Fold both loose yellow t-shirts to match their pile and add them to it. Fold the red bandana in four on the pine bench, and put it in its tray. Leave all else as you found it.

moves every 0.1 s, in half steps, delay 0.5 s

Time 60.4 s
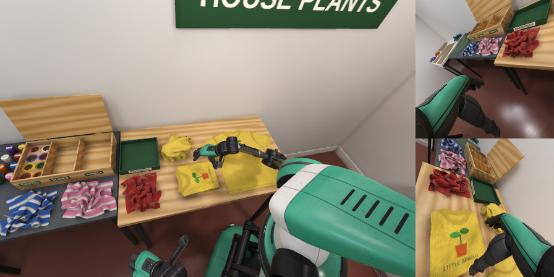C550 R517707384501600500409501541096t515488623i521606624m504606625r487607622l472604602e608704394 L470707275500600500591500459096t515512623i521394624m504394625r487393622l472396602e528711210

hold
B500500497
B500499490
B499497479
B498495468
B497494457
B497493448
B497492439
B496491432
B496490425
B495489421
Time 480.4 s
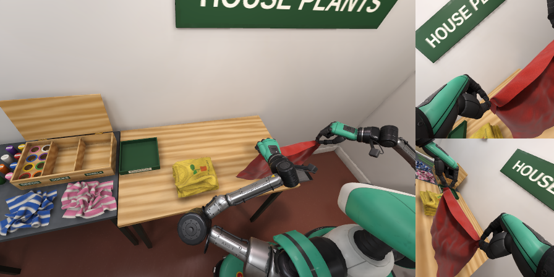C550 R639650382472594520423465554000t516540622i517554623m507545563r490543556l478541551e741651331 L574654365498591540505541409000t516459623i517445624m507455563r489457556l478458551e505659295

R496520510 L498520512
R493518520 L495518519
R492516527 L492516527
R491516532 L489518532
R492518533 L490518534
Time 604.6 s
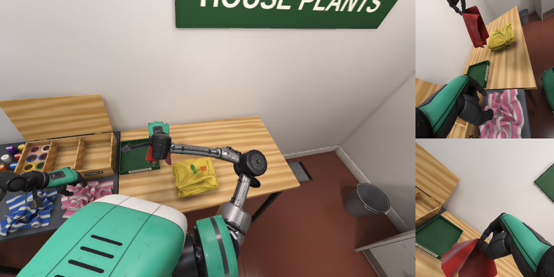C550 R459655376492595530475469592000t515538623i517553623m507545563r490543556l478542550e553644344 L386691334500600500430500429020t515478624i515428626m506457574r490460566l478461559e344653240

B500520500
B500515500
B500510500
hold
hold
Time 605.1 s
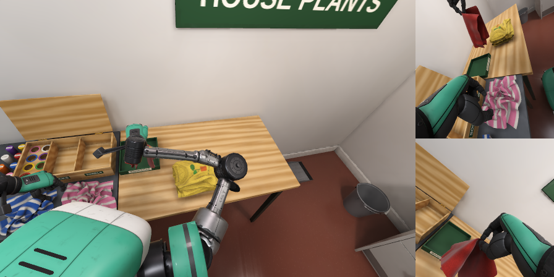C550 R441655371492595530475469592000t515538623i517553623m507545563r490543556l478542550e534644339 L368691329500600500430500429020t515478624i515428626m506457574r490460566l478461559e325653235

hold
hold
hold
hold
hold
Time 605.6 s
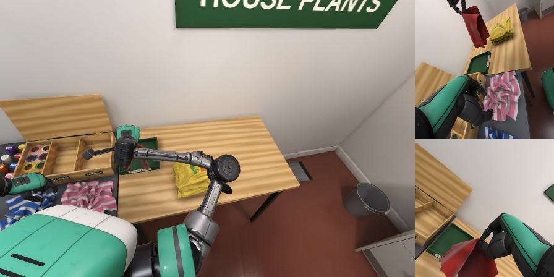C550 R436655369492595530475469592000t515538623i517553623m507545563r490543556l478542550e528644337 L362691327500600500430500429020t515478624i515428626m506457574r490460566l478461559e318653233

hold
hold
hold
hold
hold
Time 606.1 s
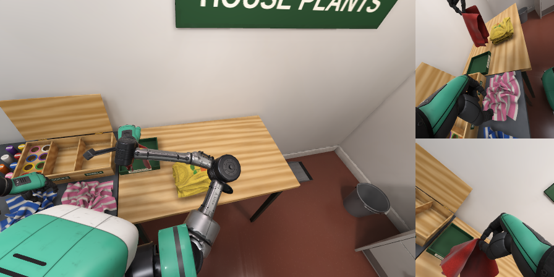C550 R436655369492595530475469592000t515538623i517553623m507545563r490543556l478542550e528644337 L363691327500600500430500429020t515478624i515428626m506457574r490460566l478461559e319653233

hold
hold
hold
hold
hold
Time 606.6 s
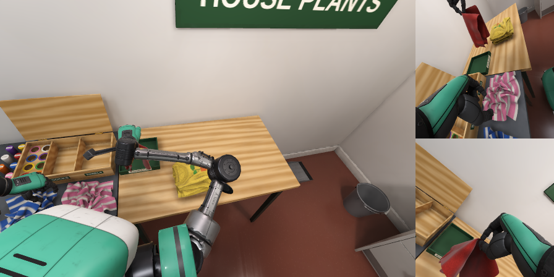C550 R436655369492595530475469592000t515538623i517553623m507545563r490543556l478542550e528644337 L363691327500600500430500429020t515478624i515428626m506457574r490460566l478461559e319653233

hold
hold
hold
hold
hold
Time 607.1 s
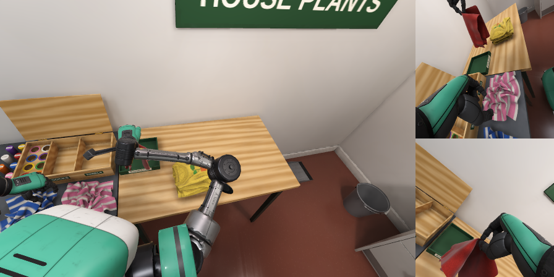C550 R436655369492595530475469592000t515538623i517553623m507545563r490543556l478542550e528644337 L363691327500600500430500429020t515478624i515428626m506457574r490460566l478461559e319653233

hold
hold
hold
hold
hold
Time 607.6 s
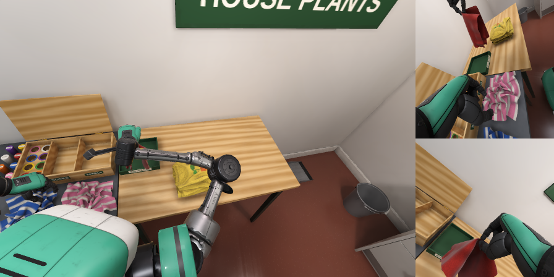C550 R436655369492595530475469592000t515538623i517553623m507545563r490543556l478542550e528644337 L363691327500600500430500429020t515478624i515428626m506457574r490460566l478461559e319653233

hold
hold
hold
hold
hold
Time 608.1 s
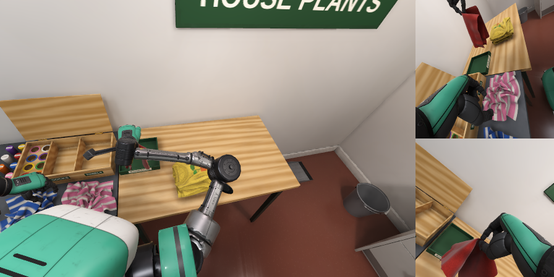C550 R436655369492595530475469592000t515538623i517553623m507545563r490543556l478542550e528644337 L363691327500600500430500429020t515478624i515428626m506457574r490460566l478461559e319653233

hold
hold
R501516497
R502532495497500499500
R501542493
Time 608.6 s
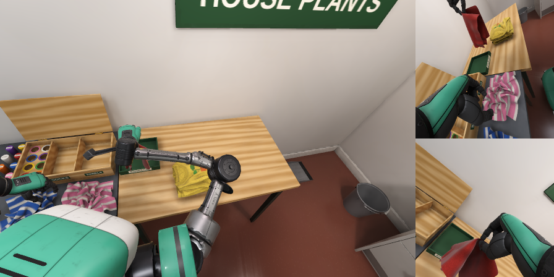C550 R436655369492595530475469592000t515538623i517553623m507545563r490543556l478542550e528644337 L363691327500600500430500429020t515478624i515428626m506457574r490460566l478461559e319653233

R502540495497500499500
R502540495
R500540496497500499500
R500538496
R501536497497502499500
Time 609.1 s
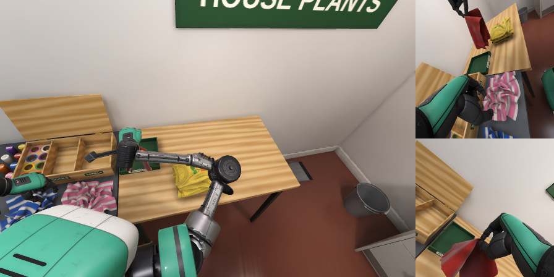C550 R437659369492595529475470592000t515538623i517553623m507545563r490543556l478542550e529646337 L363691327500600500430500429020t515478624i515428626m506457574r490460566l478461559e319653233

R502536499
R499536498496500500500
R499534498e507508497
R502534499
R502532499498500501500
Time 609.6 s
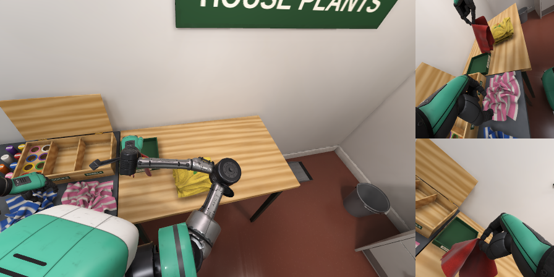C550 R437669368493596528474472592000t515538623i517553623m507545563r490543556l478542550e530650337 L363691327500600500430500429020t515478624i515428626m506457574r490460566l478461559e319653233

R500532500497500499500
R500532500497502499500
R500532500497502499500
R500528504496500500500
R499528507495500498500
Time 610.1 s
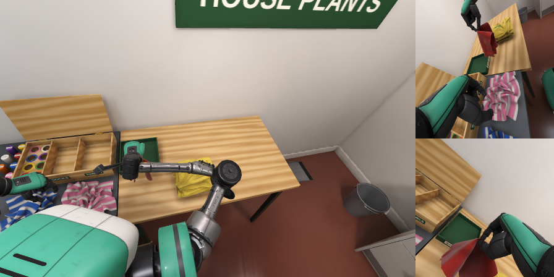C550 R437678367493596525475474593000t515538623i517553623m507545563r490543556l478542550e531653337 L363691327500600500430500429020t515478624i515428626m506457574r490460566l478461559e319653233

R496526512495500498500
R495528515495500498500
R496526521494500500500
R494524524494500500500
R493522525495500498500
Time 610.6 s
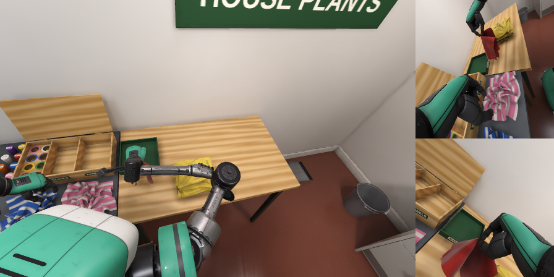C550 R437686368494597522475477594000t515538623i517553623m507545563r490543556l478542550e531657336 L363691327500600500430500429020t515478624i515428626m506457574r490460566l478461559e319653233

R492522523495500498500
R494522524495500498500e491500504
R494522524493500499500
R493520525493500499500
R493520525493500499500
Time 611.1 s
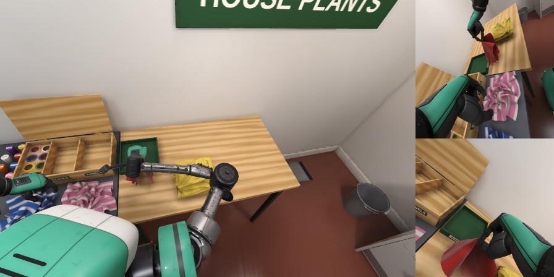C550 R436693372495598517475482595000t515538623i517553623m507545563r490543556l478542550e530659337 L363691327500600500430500429020t515478624i515428626m506457574r490460566l478461559e319653233

R494518528496500500500
R492518529496500500500
R492518529493500499500
R492518527493500499500
R493516526495500498500
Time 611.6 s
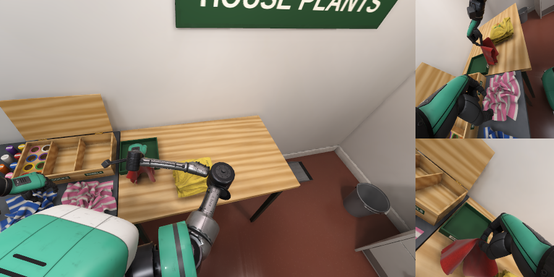C550 R434699378497599511475488596000t515538623i517553623m507545563r490543556l478542550e527660338 L363691327500600500430500429020t515478624i515428626m506457574r490460566l478461559e319653233

R493516526495500498500
R493516526495500498500
R493516525496500500500
R494516524496500500500
R494514524
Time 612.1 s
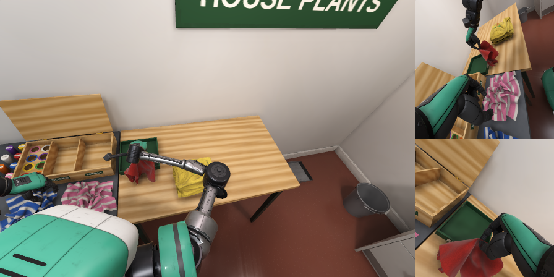C550 R432704385499600506474494596000t515538623i517553623m507545563r490543556l478542550e524662339 L363691327500600500430500429020t515478624i515428626m506457574r490460566l478461559e319653233

R494514524497500499500
R494514522497500499500e484498504
R494514522496500500500e484498504
R494514522496500500500e483500505
R494514524
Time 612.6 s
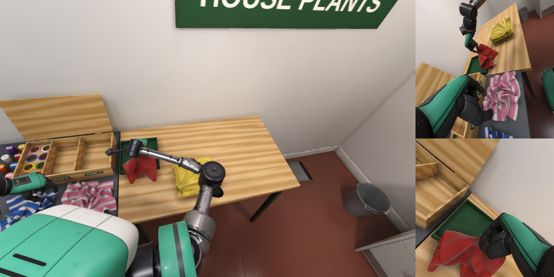C550 R431708392500600501474499597000t515538623i517553623m507545563r490543556l478542550e519664341 L363691327500600500430500429020t515478624i515428626m506457574r490460566l478461559e319653233

R494512522497500499500
R494512522497500499500
R494512522496500500500
R496512521496500500500
R497510519
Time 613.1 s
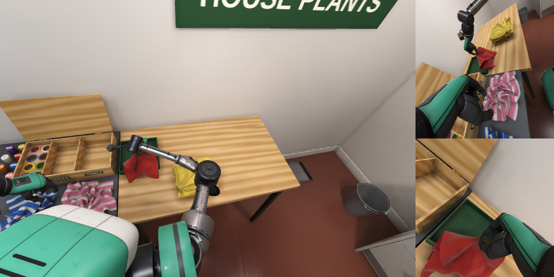C550 R429712397501600497474503597000t515538623i517553623m507545563r490543556l478542550e515664342 L363691327500600500430500429020t515478624i515428626m506457574r490460566l478461559e319653233

R496508512
hold
R500500500500500500500
hold
hold
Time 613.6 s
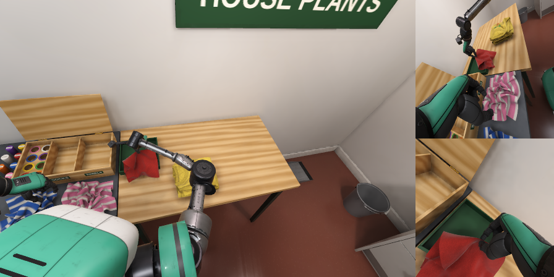C550 R428715403502600494474507596000t515538623i517553623m507545563r490543556l478542550e510665343 L363691327500600500430500429020t515478624i515428626m506457574r490460566l478461559e319653233

hold
hold
hold
R502498499
hold
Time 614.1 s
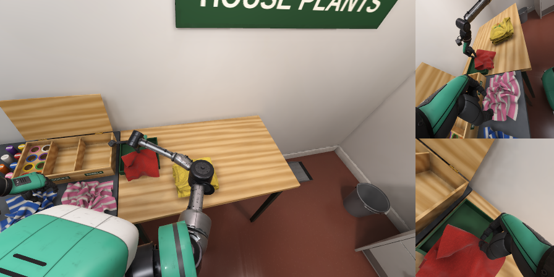C550 R427716404502600493474507596000t515538623i517553623m507545563r490543556l478542550e509665343 L363691327500600500430500429020t515478624i515428626m506457574r490460566l478461559e319653233

hold
R500500500
hold
hold
R499502507500502500500
R495504515
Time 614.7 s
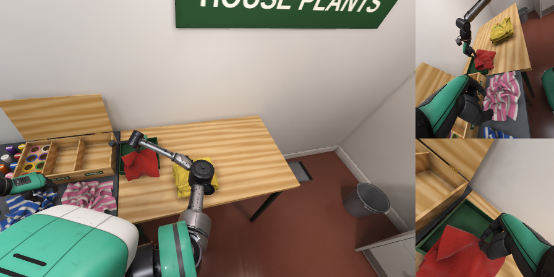C550 R428716404502600494474507596000t515538623i517553623m507545563r490543556l478542550e509665343 L363691327500600500430500429020t515478624i515428626m506457574r490460566l478461559e319653233

R494506517502502499500
R494506517502502499500
R496506517503504501500
R494506517
R495508515503502501500
R496508517502504499500
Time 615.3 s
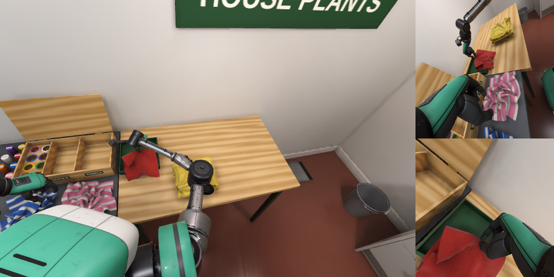C550 R427716405502600493475507597000t515538623i517553623m507545563r490543556l478542550e508666343 L363691327500600500430500429020t515478624i515428626m506457574r490460566l478461559e319653233

R495508515
R493506516503502501500
R496506517503502501500
R495506515503504501500
R495506515
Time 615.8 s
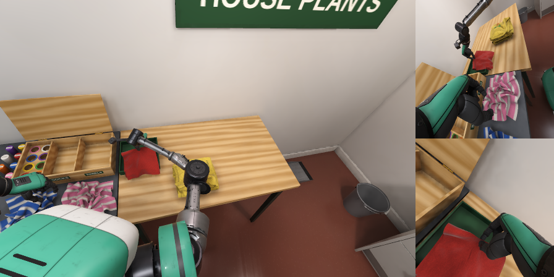C550 R426718410501600495477505597000t515538623i517553623m507545563r490543556l478542550e504666343 L363691327500600500430500429020t515478624i515428626m506457574r490460566l478461559e319653233

R495508515
R495508515502502499500
R497508514503502501500
R497508514504502500500
R494508513504502500500
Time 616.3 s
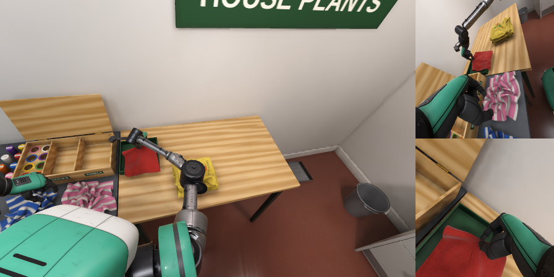C550 R425720414501600496480504598000t515538623i517553623m507545563r490543556l478542550e500667343 L363691327500600500430500429020t515478624i515428626m506457574r490460566l478461559e319653233

R494508513
R497508514503502501500
R496508512503502501500
R496510512503502501500
R496510512503502501500
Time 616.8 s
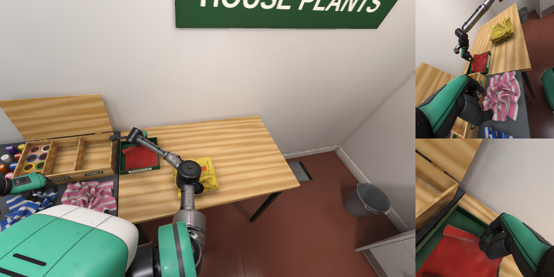C550 R424723418501600498481502598000t515538623i517553623m507545563r490543556l478542550e497668343 L363691327500600500430500429020t515478624i515428626m506457574r490460566l478461559e319653233

R496510512504502500500
R496508512
R498510512503500501500
R496510512503502501500
R496510510504502500500
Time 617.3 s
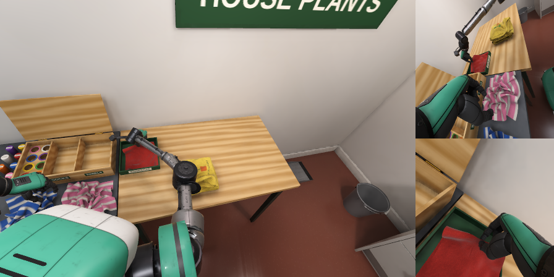C550 R422725421500600500483500599000t515538623i517553623m507545563r490543556l478542550e493669343 L363691327500600500430500429020t515478624i515428626m506457574r490460566l478461559e319653233

hold
hold
hold
hold
R500506504
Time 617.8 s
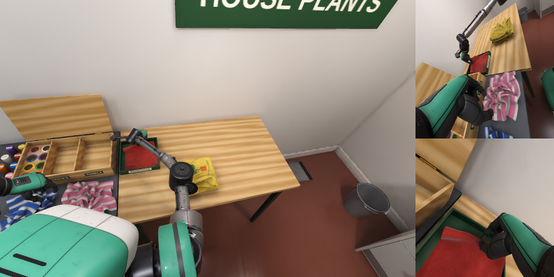C550 R422728424500600502484498599000t515538623i517553623m507545563r490543556l478542550e489670342 L363691327500600500430500429020t515478624i515428626m506457574r490460566l478461559e319653233

R499512509
R497514508
R497512508
R497510508
R498510505
R500508504
